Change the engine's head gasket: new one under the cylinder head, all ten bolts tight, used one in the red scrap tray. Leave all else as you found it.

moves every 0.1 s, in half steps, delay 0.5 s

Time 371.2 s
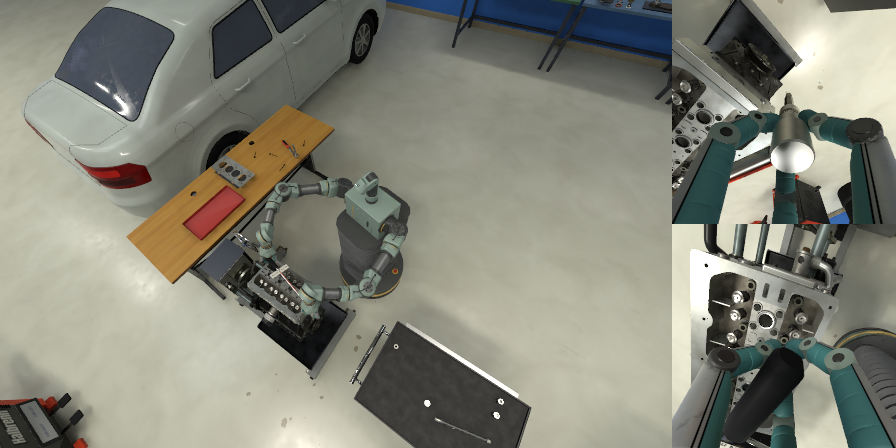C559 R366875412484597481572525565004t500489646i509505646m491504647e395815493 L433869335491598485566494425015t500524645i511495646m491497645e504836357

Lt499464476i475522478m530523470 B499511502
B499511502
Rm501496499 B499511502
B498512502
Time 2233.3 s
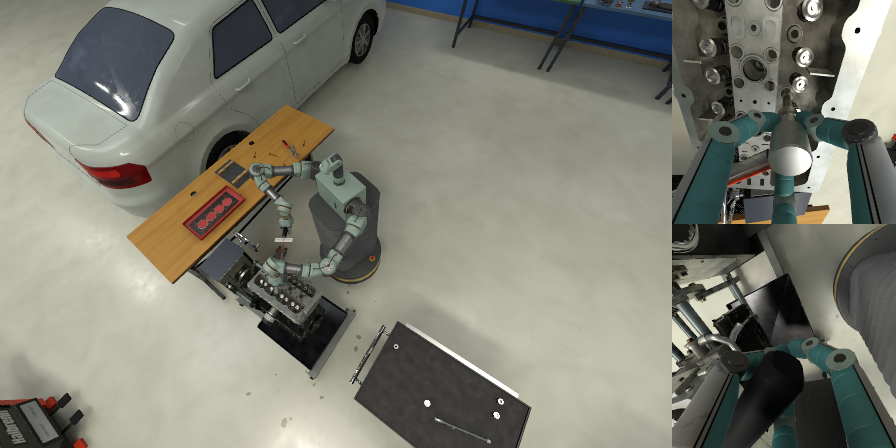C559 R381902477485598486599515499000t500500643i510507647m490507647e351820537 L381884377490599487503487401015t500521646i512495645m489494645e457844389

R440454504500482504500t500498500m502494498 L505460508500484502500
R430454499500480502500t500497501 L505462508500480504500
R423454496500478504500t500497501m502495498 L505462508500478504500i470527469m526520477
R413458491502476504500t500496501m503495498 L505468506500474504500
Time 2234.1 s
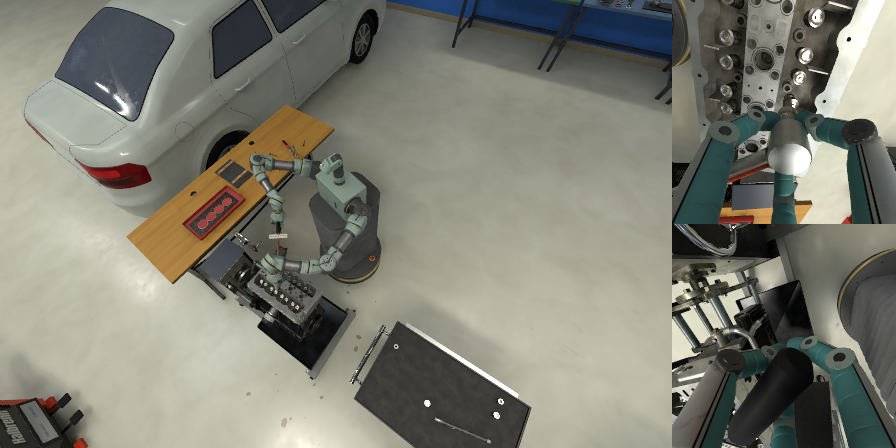C559 R367886478482597485597520513002t500495644i510506647m490506647e352812550 L382873379490599487517489402015t500521646i513496646m489494645e456835389

R386476452503464506500 L502494502502466504500
R390474447503464506500 L502494502503466506500
R395474443501466506500t500502499m500497499 L502494502503466506500
R414476449501472506500t500503499 L502494502502472504500
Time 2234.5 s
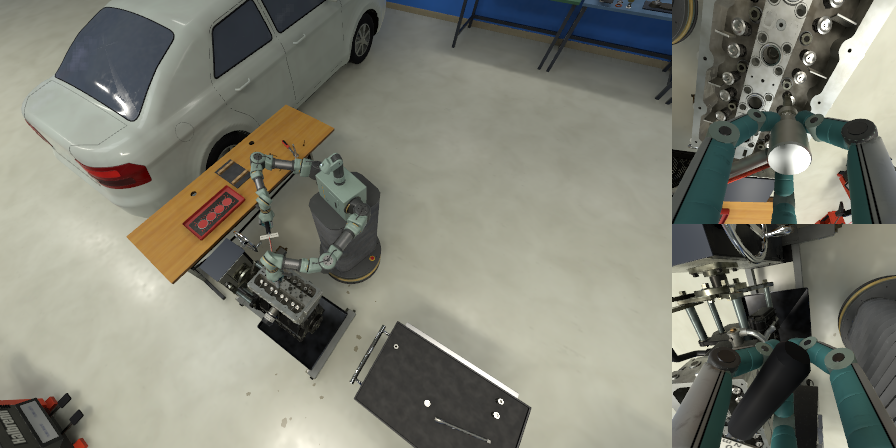C559 R349881474483597483593522530004t500489646i509505647m492505646e350816553 L382870379490599486534491407015t500521646i513495646m489494645e456832390

R437482458501478506500m500497500 L504494502502478502500
R461484472500484504500 L504494502502486502500i470526469m526520478
R474486479500490504500 L504494502500490502500
R480486482498492504500t500503499 L504494502500492502500
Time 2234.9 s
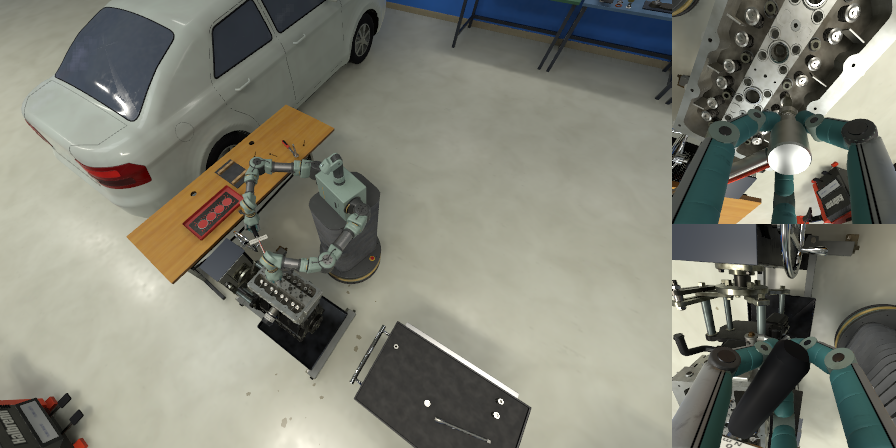C559 R329878464484597482584523550005t500489647i509505647m492505646e349821546 L382870379490599486554494416015t500521646i513495646m489494645e457831390

R482490484498494502500 L504494502500494502500
R487490489498494502500 L504494502500496500500
hold
Rm501496498
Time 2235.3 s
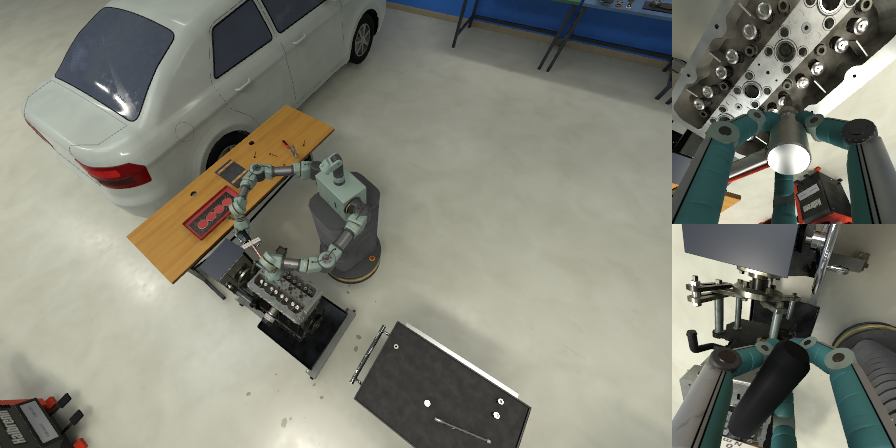C559 R320876458485597481577524559005t500489647i509505647m491505647e349823539 L382870379490599487563496422015t500521646i513495646m489494645e456830390

L504494504m525521477
R504494504500502500500t500503498
hold
Rm500496499
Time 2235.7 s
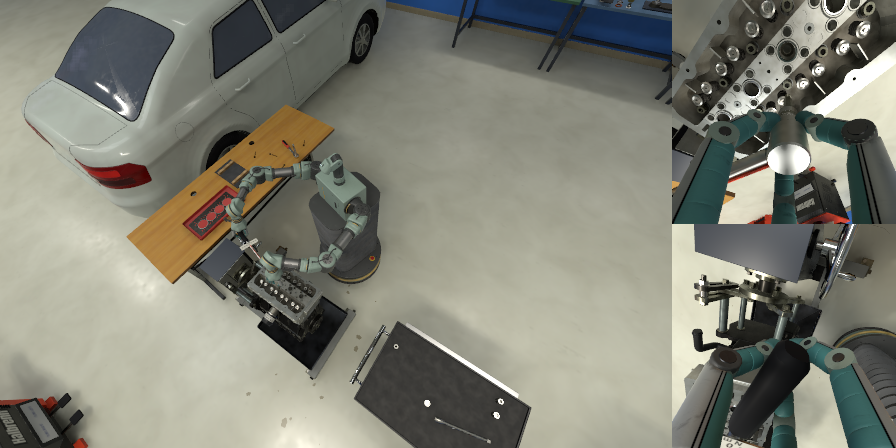C559 R316875455484597480574525562005t500489647i509505647m491506647e350824534 L382870379490599486566496425015t500521646i513495646m489494645e457829390

hold
hold
Rt500503499 B498499500
Li469526468m525521478 B496499500
B494498500
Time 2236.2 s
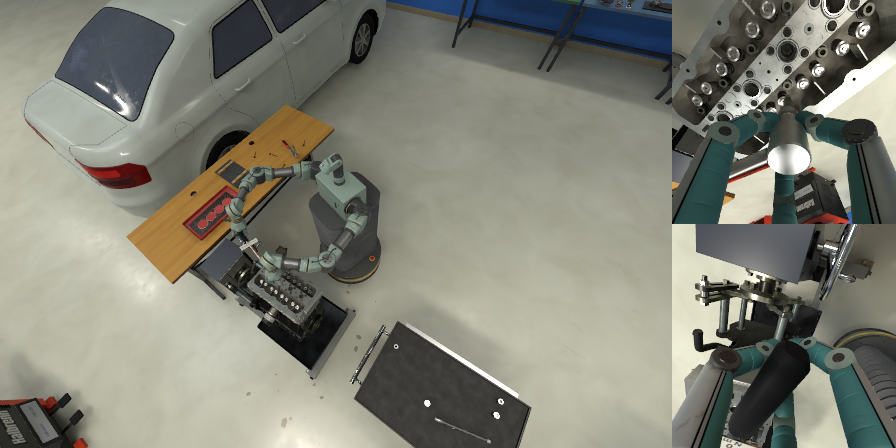C559 R317876456484597480574525562004t500490646i509505647m491505646e350824534 L382870379490599486565496424015t500521646i513495646m489494645e457829390

B493497500
Rm500496500 B492497500
B491497500
R502494502 B490496500
B490496500
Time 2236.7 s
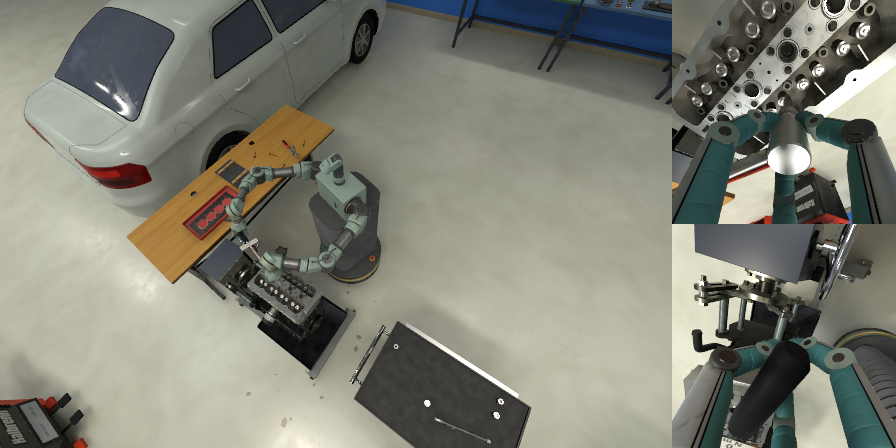C559 R317876456484597481574525562004t500490647i509505647m491505646e350824535 L382871379490599487565496424015t500521646i513495646m489494645e457829391

B490496500
B490496500
Rm501495498 B490496500
B490497500
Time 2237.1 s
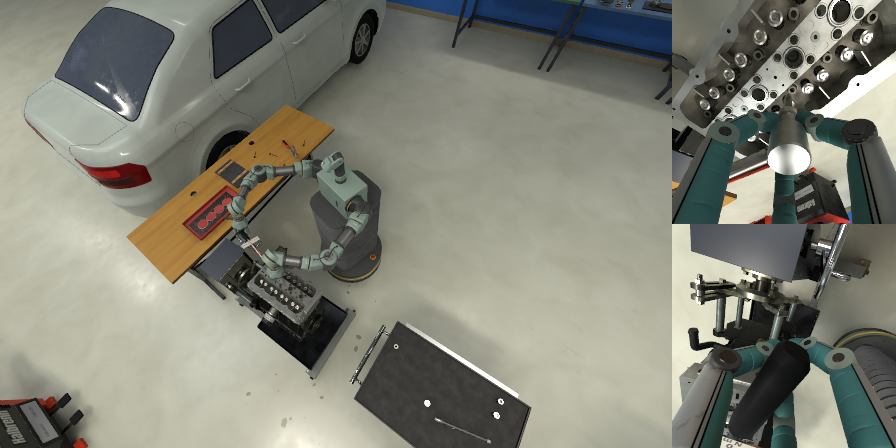C559 R319876459484597480574525562005t500490647i509505647m491506647e353824539 L384870383490599486565496424015t500521646i513495646m489494645e459829394

B491497500
B492497500
B494498500
Rm500495499 B496498500
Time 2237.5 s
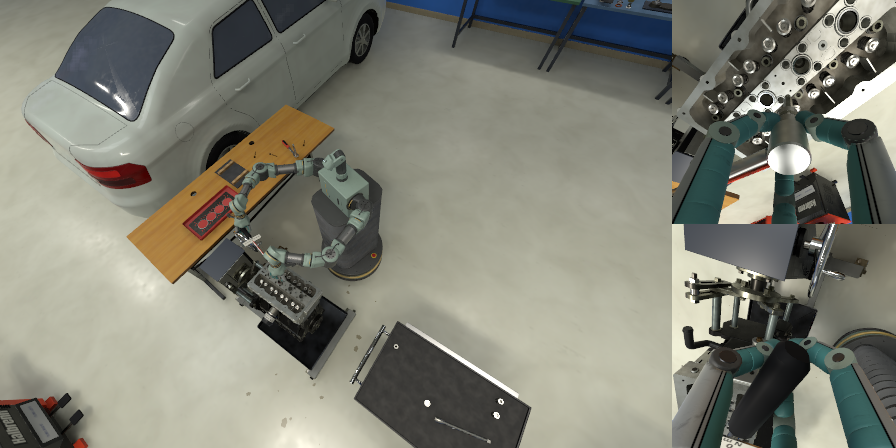C559 R321876463484597480574525562005t500490647i509505647m491506647e355824542 L386870386490599486565496424015t500521646i513495646m489494645e461829398

B498499500
Li469525467m524522478
B498500500
B497499500
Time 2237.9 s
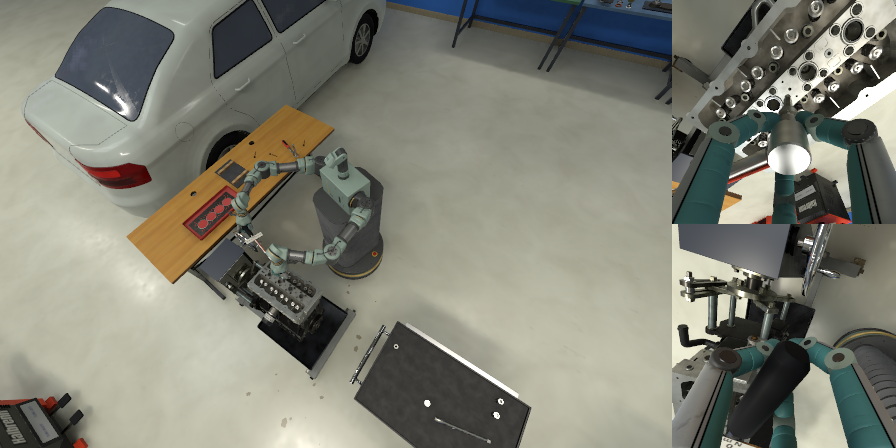C559 R323875466484597480574525562005t500490647i509505647m491505646e357824545 L388870389490599486565496424015t500521646i513495646m489494645e463829401

B495498500
B494497500
B492497500
B491497500
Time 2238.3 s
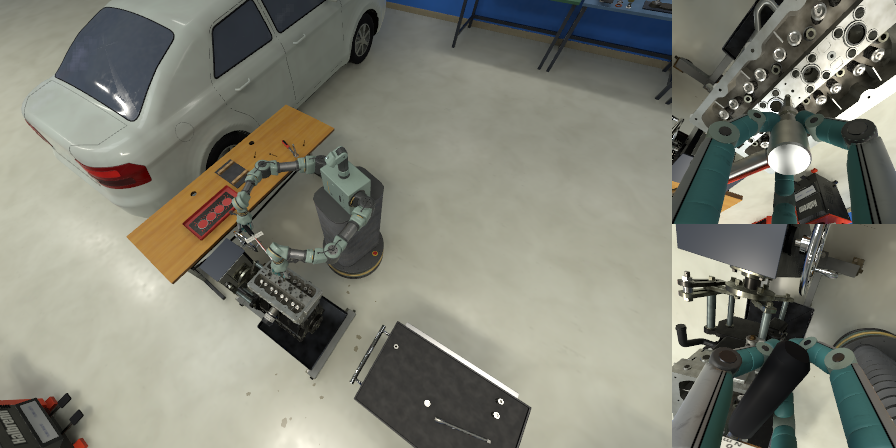C559 R323876467484597480574525562005t500490647i509505647m491505646e357824546 L388870390490599486565496424015t500521646i512495645m489494645e463830402

B490496500
B490496500
B490496500
B490497500
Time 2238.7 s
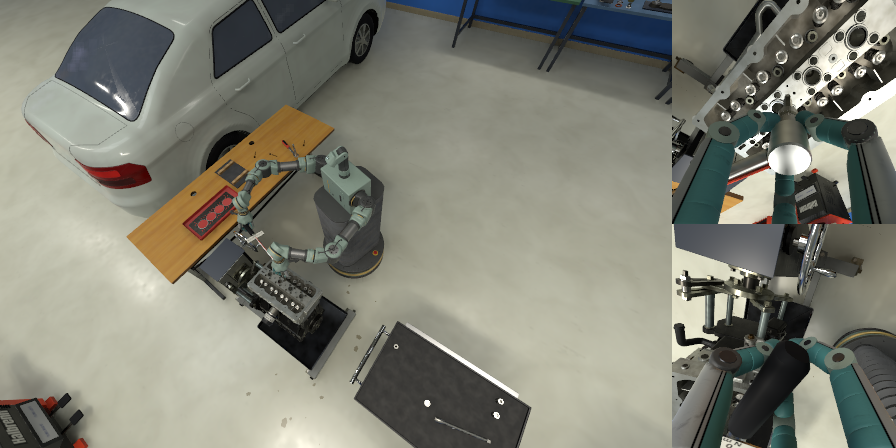C559 R325875469484597481574525562005t500490647i509505647m491505646e358824548 L390870392490599486565496424015t500521646i512495645m489494645e465829404

Rt500503498 B491497500
B493497500
Rm500494499 B495498500
L502496502500498500500 B497499500
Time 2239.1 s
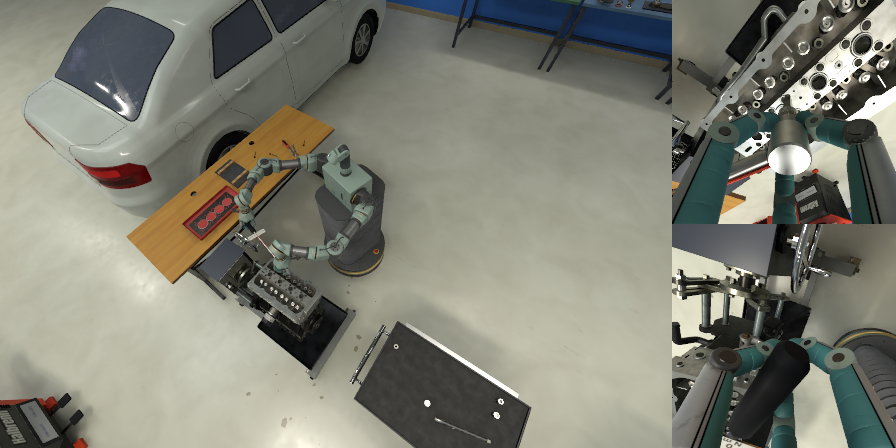C559 R326875472484597480574525562005t500490647i509505647m491505646e360824551 L392870395490599486565496424015t500521646i512495645m489494645e466829406

hold
Rm501495499
Rt500504499
hold
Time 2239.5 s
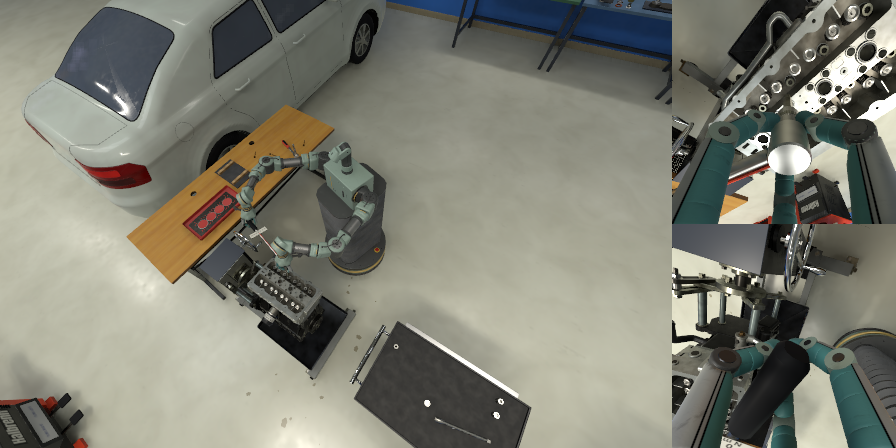C559 R329875476484597480574525562005t500490646i509505647m491505646e362824554 L394870399490599486565496424015t500521646i512495645m489494645e469829410

hold
hold
hold
Rm501495498
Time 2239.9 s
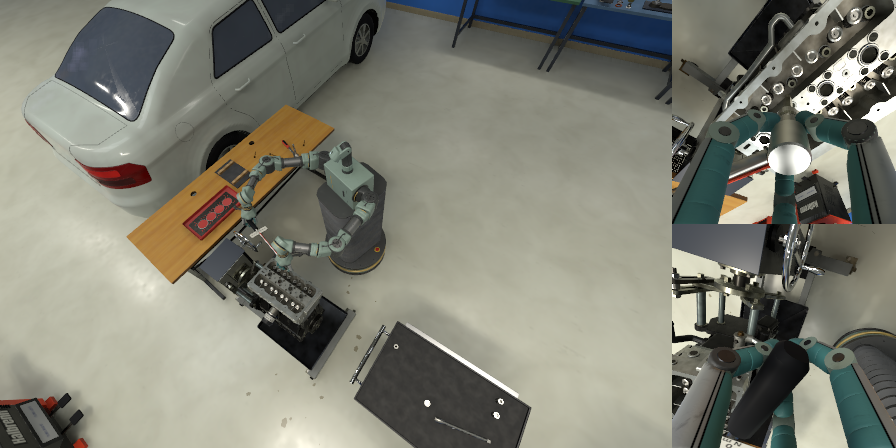C559 R329876476484597481574525562005t500490646i509505647m491505647e362824554 L394871399490599486566496425015t500521646i512495645m489494645e469830410

Rt500504498 Lt501465477i468524468m524523479
L504494502
hold
Rt500504498
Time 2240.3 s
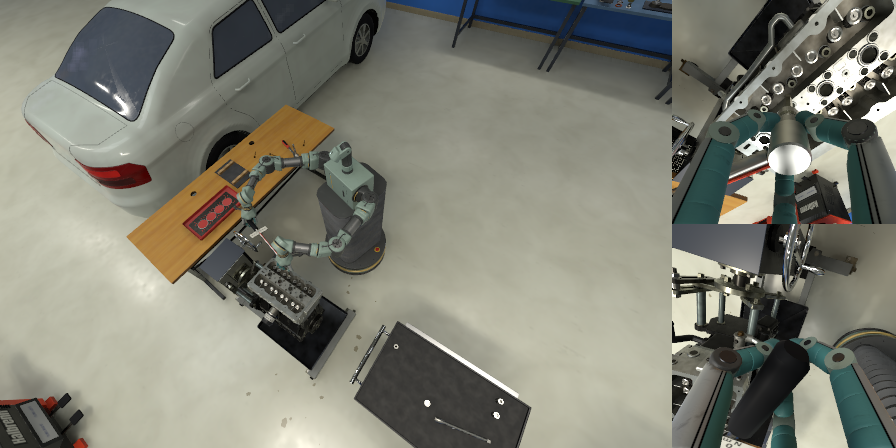C559 R329876476484597480574525562005t500490647i509505647m491505647e362824554 L394870399490599486566496425015t500521646i512495645m489494645e469829410

R504498502500500500500m500496499 L504496502
R504504496 L504504496
R505512489 L503512490
R505516485 L505518485500500498500
R505522485502502500500 L504522483
R501538488 L501538486
R499552490 L499552488500500500500
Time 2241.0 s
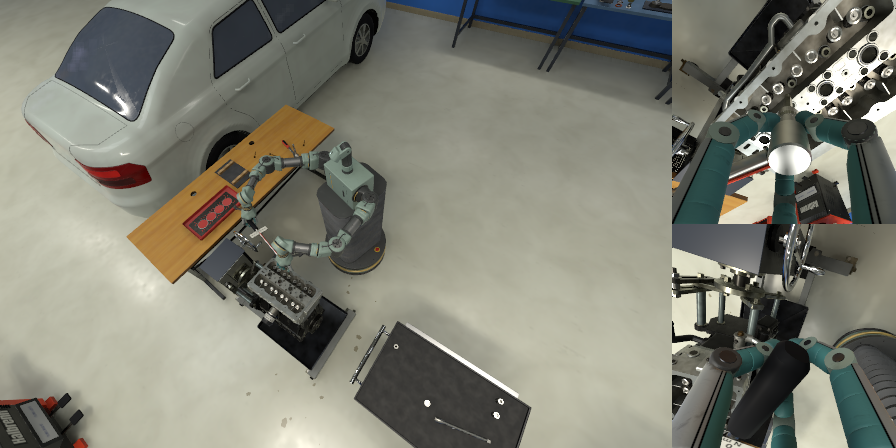C559 R329876476484597481574525562004t500490646i509505647m491505646e362825554 L394871399490599486566496425015t500521646i512495645m488494645e469830410

R497548494 L497550494
R498530496 L500532496
R500508500498500500500
R504498502
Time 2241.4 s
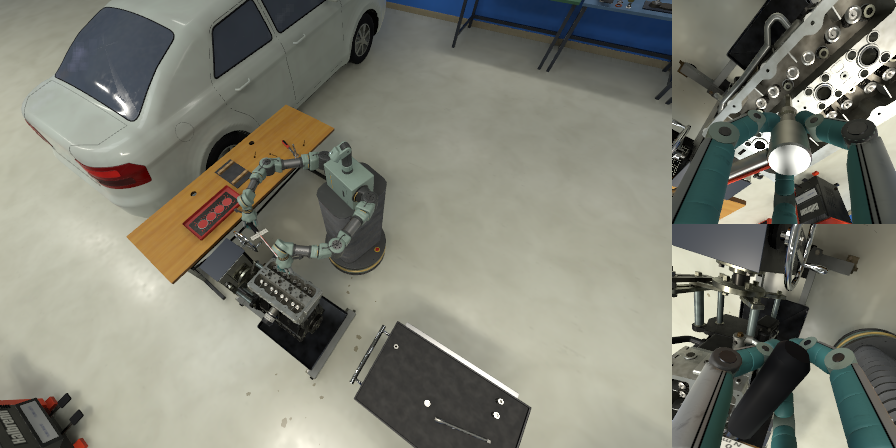C559 R329880473484597481574524562004t500490646i509505647m491505646e362826552 L394875396491599487566496425015t500521646i512495645m488494645e469832410

L504494504
R504494504
hold
hold
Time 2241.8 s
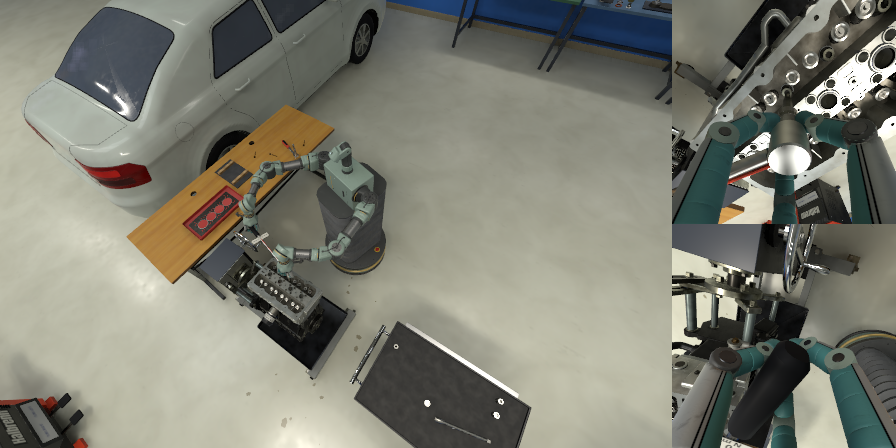C559 R328889472484597482574524562004t500490646i509505647m491505646e362832549 L393883394491599487565496424015t500521646i512495645m488494645e468838410

hold
hold
R502498502 L504498502
R502504502m501495500 L504502502
R502508500 L502506500
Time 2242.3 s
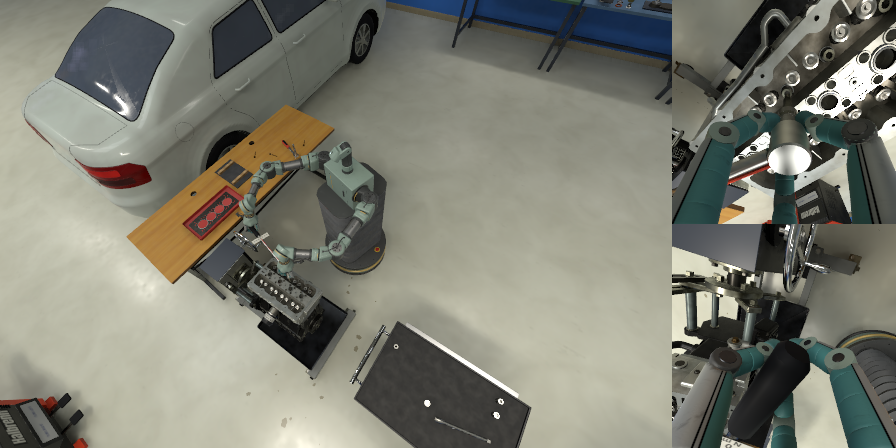C559 R328889472484597481574524563004t500490646i509505647m491505646e362832550 L393883395491599487565496424015t500521646i512495645m488494645e468838410

R502506500 L502506500
R502504500m502495498 L502506500
R502502502t500503499 L504504502
R504502502 L504504502
R504502502 L504504502
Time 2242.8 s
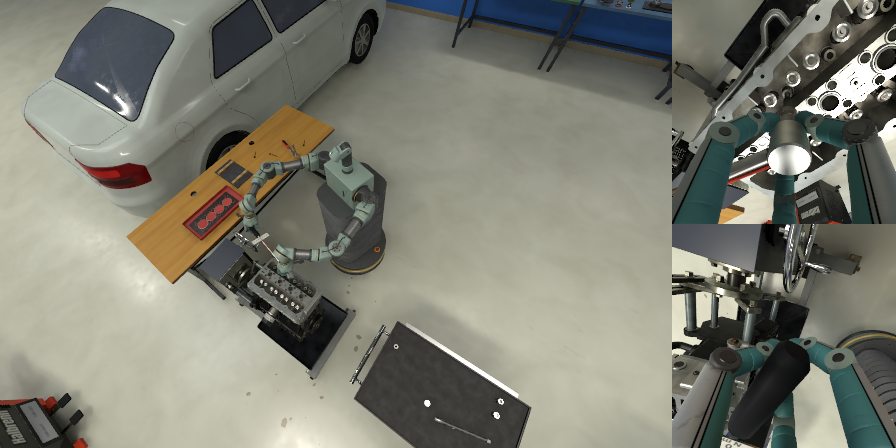C559 R328890472484597481574524563005t500490646i509505647m490505648e362833550 L393885394491599487565496424015t500521646i512495645m488494645e468839410

R502506502 L502506502
R502506502t500504498m501495498 L502506502
R502504502 L502504502
hold
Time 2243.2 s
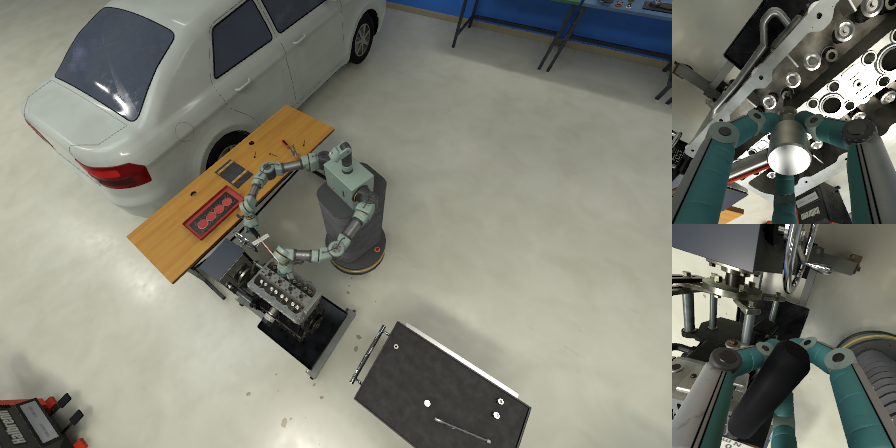C559 R328892471484597481574524563005t500490647i509505647m491505647e362834549 L393886394491599487565496424015t500521646i512495645m488494645e468840410

L504496502
hold
hold
R517502512498506498500 L504496504498504500500
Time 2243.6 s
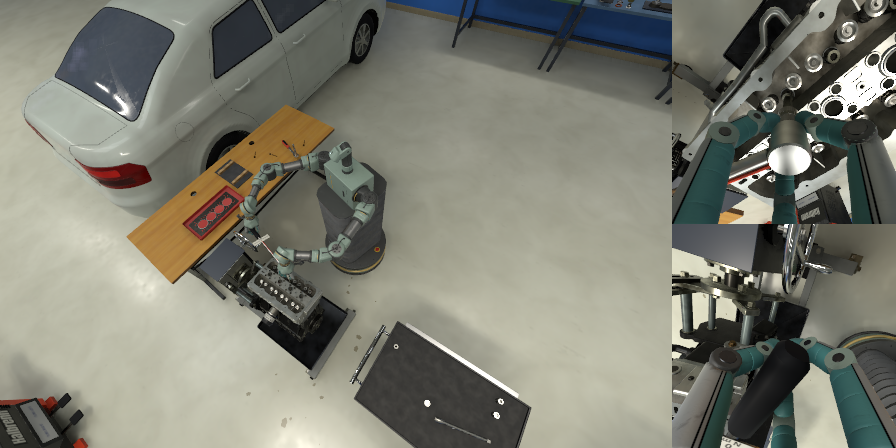C559 R328894471484597481574524562005t500490647i509505647m491505647e362835549 L392888394491599487565496424015t500521646i512495645m488494645e468841410

R535512525498512498500 L506496503496510500500
R552520539496520498500t500504498m501496499e491496547 L509496505494518503500
R565524543496522498500e491494547 L509496505494522503500
R575528546496526498500m500496499e493494545 L508498503494524501500t501465477m524524477
R583526548498528496500t500502499e494498541 L508496503494526499500
R592524549498530496500t499500500m500498500 L508496501496528496500
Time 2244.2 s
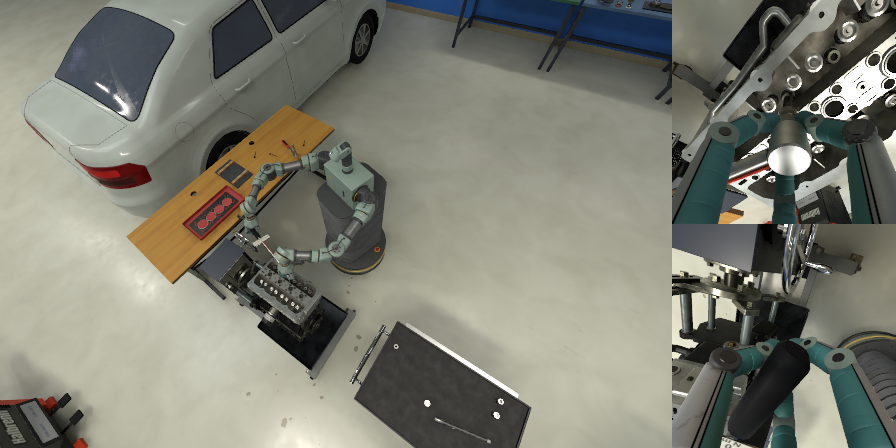C559 R329894472485597481575524561004t500490647i509505647m491505646e361836552 L392888394490599487565496424015t500521646i512495645m488494645e468842409

R598520550497530494500t500498501m500501500 L508496501496530496500
R603516546497530494500 L508496501497530494500
R607514541497532494500m500502501 L508496501495530494500
R610514535497532494500 L508496499495530494500
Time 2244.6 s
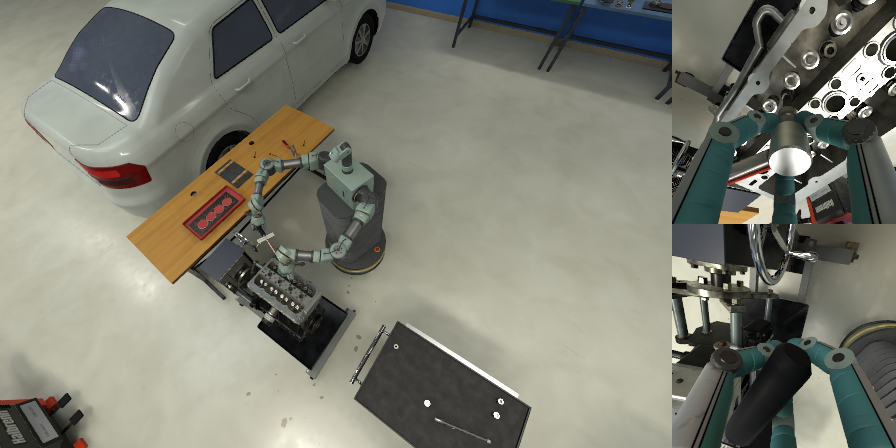C559 R338898478483597481582525552002t500492646i509505647m492503646e360834559 L393888394488598485556494417015t500520646i512495645m488494646e470843408

R612512529497532494500 L508496499496532496500
R613512524497530494500 L508496499498532496500
R613510518497532494500 L508496499498532496500
R614510514497532494500 L508496499495530494500
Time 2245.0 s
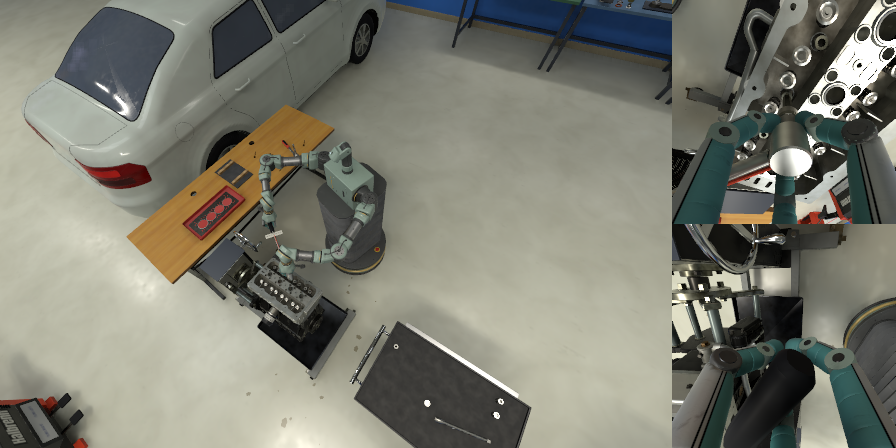C559 R356903487482597482591524534004t500490646i509505647m492504646e359832567 L393889395487598485538491408015t500521646i511495645m488494646e471844408

R615510508497532494500 L508496499495530494500
R615510504497532494500 L508496499495530494500
R614508498497532494500 L508496499496530496500
R614506494497532494500 L508496499496530496500
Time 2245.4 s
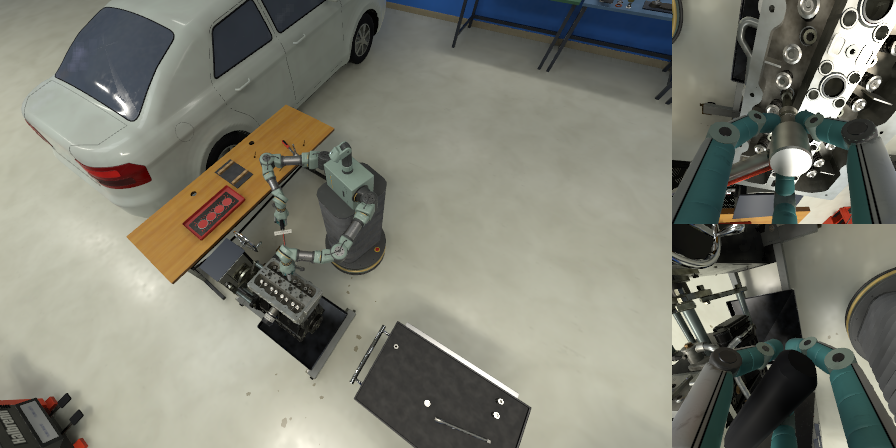C559 R372906492481597483596522518004t500490646i509505647m491505647e360830565 L393889395487598485521488403015t500521646i511495645m488494646e471845408

R614506490497530494500 L508496499496530496500
R599504488498526496500 L506496497498526496500
R581504487498522496500 L506496497498522496500
R561502490500516498500t500503499 L506496499498516496500t501465477m526523476
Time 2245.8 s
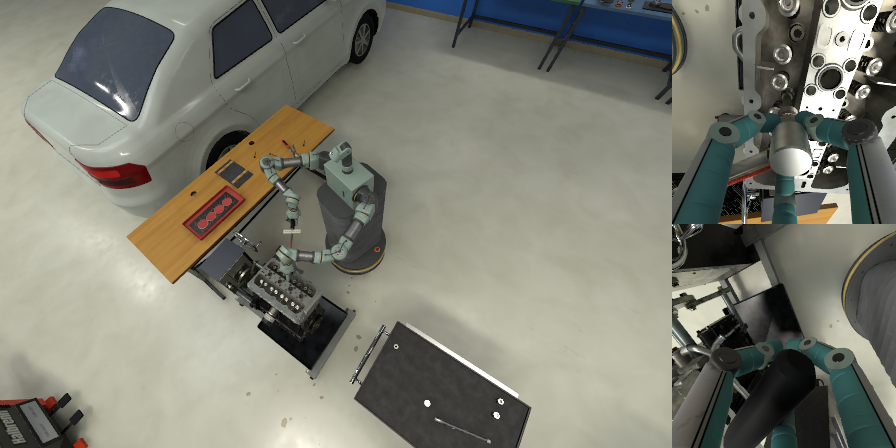C559 R392908493481597485598519499004t500490646i509505647m491505647e362826554 L394889394487598486503486401015t500521646i511495645m488494646e471846408

R545500491500512498500t500504499 L506496499498512498500
R528498495t500505498
Rt500506498
hold
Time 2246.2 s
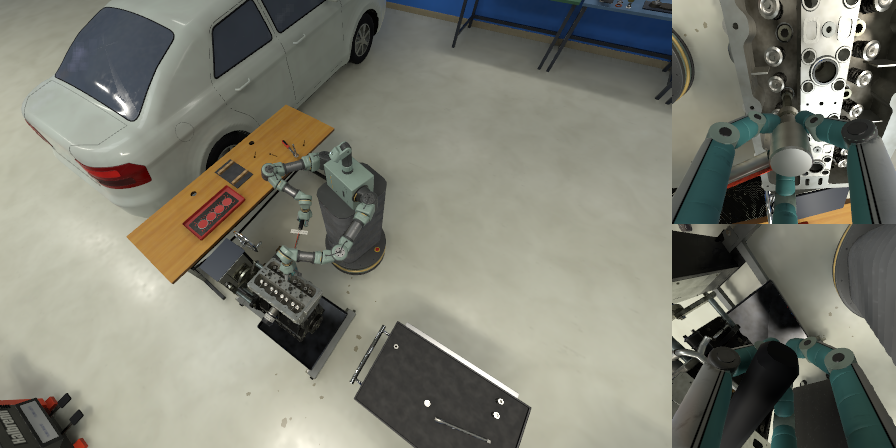C559 R410909492481597487597516481006t500488647i509505647m491505647e369823535 L394889394487598486485484402015t500521646i511495645m487495646e471847408

Rt500507498
Rt500507497
R504496502t500507497
R490496503500498502500 L504496500500494498500
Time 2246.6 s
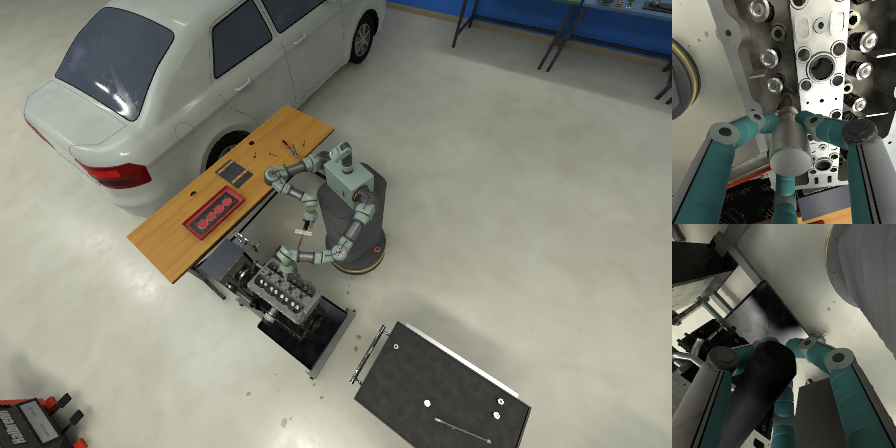C559 R418910490481598488595515474007t500486648i509505647m491505647e374822526 L394889394487598487476484404015t500521646i511494645m487495646e471847408

R477494506500492502500 L502496500500490498500t501465477i470525469
R463488512500490502500t500506498 L500494502500486498500
R461480514500488502500e470502555 L500490502498486498500
R473468511t500502499e482488542 L502486502
R489460509t500499500e495474527 L504478502
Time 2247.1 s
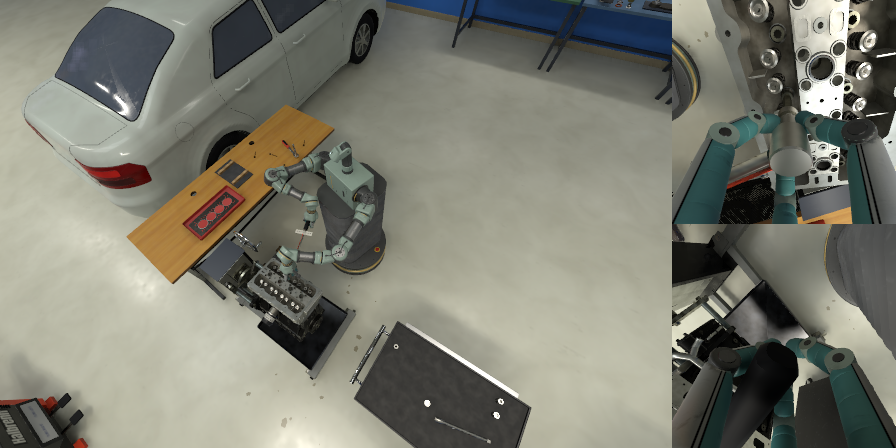C559 R418910490482598488595514473005t500489647i509505647m491505647e374822526 L394889394487598487476484404015t500521646i511494645m487495646e471847408

R501456508500498502500t500497501m500498499e502468516 L506470503
R501458508t500496502 L507468505500498500500
R487464509500496502500t500497501m500496498 L507472505500494500500
R467474511500492502500m500496499 L503478506500488500500
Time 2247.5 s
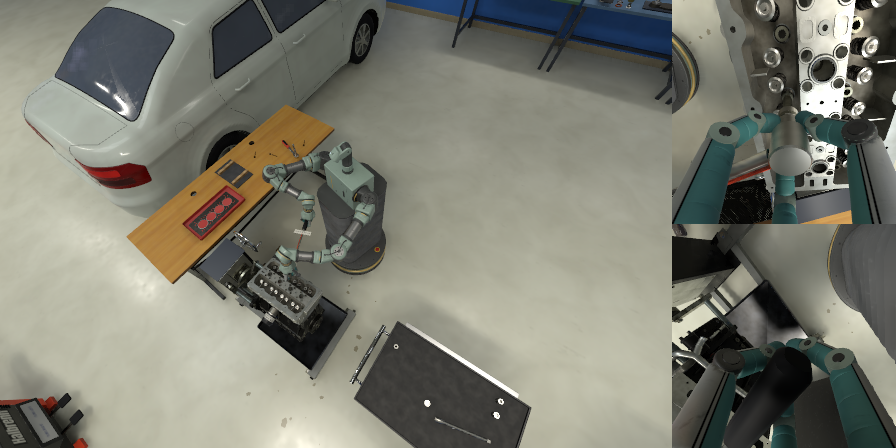C559 R412907492482598487597515480002t500494645i509505647m491507647e369821534 L394888394490598486483484403015t500521646i512495645m488494646e469846409

R447482512500486502500m500496499 L501486506500484502500
R435486511500482502500t500502499 L499490506500480504500
R425488510502478504500t500503499i499500500m500496499 L501494506502478504500
R416486507502476504500 L500494504502476504500
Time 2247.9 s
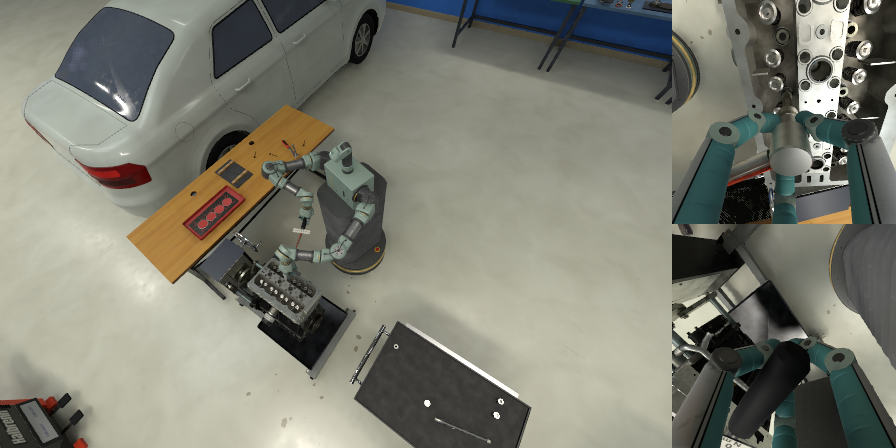C559 R412902493481597487597516481006t500489647i509505647m491507647e370817536 L395885394490598486484484403015t500521646i512495645m488494646e469844409

R406484504503474506500t500504498m500495499 L502494504502472504500
R397484499502472504500 L500492504503470506500
R387482494503468506500t500505498i499499499 L500492504503466506500
R378480487503466506500t500505498i498499499 L500494502503466506500
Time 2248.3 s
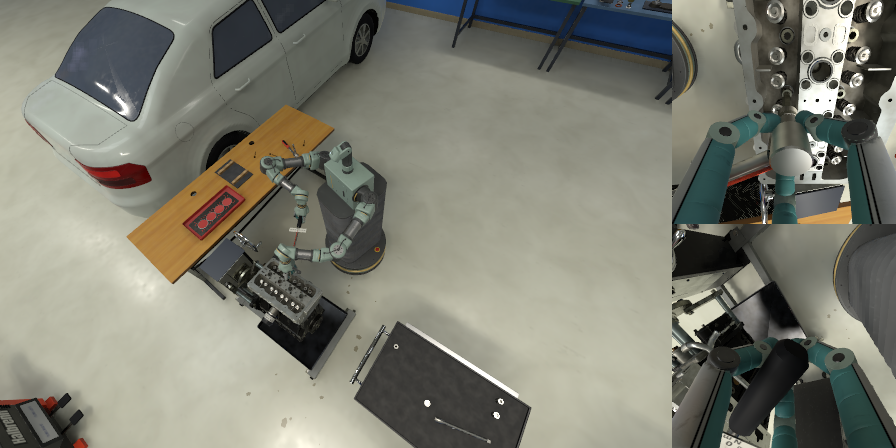C559 R403900494482597486598517489007t500487648i509505647m491506647e367817545 L394884395490598486493485401015t500521646i512495645m488495646e469842409

R375476479503464506500m500495499 L500494502503464506500t501465477i470524470m526523475
R376476473503464506500t500505498i499498499 L500494502503464506500
R380474464503464508500i499498499m500494499 L502494502503462506500
R383476460503464508500 L502494502503462506500
